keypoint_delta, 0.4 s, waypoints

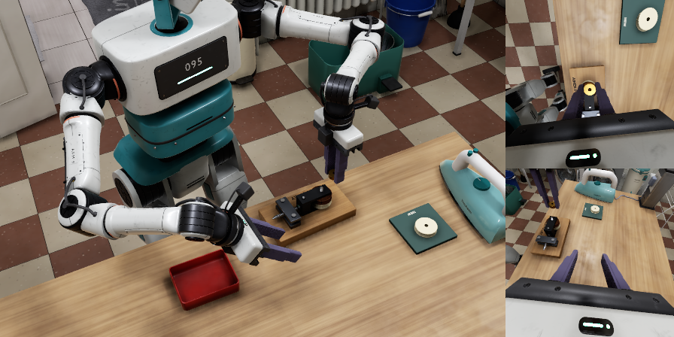R 24 1034 796, 63 71 32, 46 -1 -89, 58. L 153 1088 1053, 0 100 0, 51 0 -86, 27. Base. Camera 2078, -3 71 70, 100 4 0

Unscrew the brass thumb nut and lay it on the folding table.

R522525588499499501499499501 L599518526481501519523501480
